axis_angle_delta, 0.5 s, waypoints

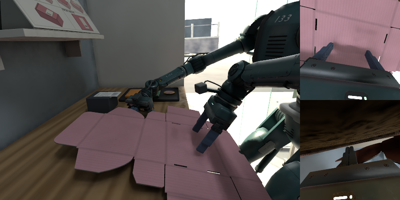R 635 87 20, 39 84 -38, -91 42 1, 0. L 380 224 30, 50 -1 -87, -1 -100 0, 100. Base. Camera 453 685 303, 14 -94 -32, -99 -13 -5

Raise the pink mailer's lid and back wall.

right position: 0.0 -0.1 0.0; rotation: -0.35 -0.47 -0.81 0.1; gripper: 0.5
left position: 2.6 0.1 -1.6; rotation: -0.06 -0.99 -0.12 11.2
